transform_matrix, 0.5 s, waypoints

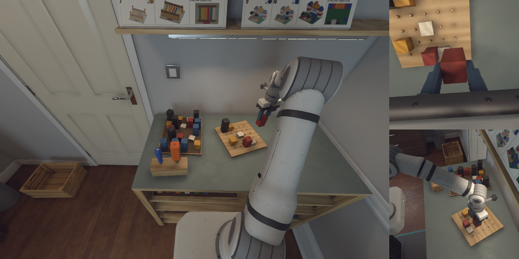R 628 -223 207, 0 0 -100, 31 -95 0, 36. Base. Camera 4 151 755, 69 1 -72, 1 -100 0
matrix: 0.951 0.309 0.003 0.628 0.309 -0.951 0.004 -0.223 0.004 -0.003 -1.000 0.207; gripper: 0.036
base: 0.000 0.000 0.000

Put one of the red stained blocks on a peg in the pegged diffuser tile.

matrix: 0.945 0.326 0.011 0.638 0.326 -0.946 0.004 -0.224 0.012 0.000 -1.000 0.128; gripper: 0.028
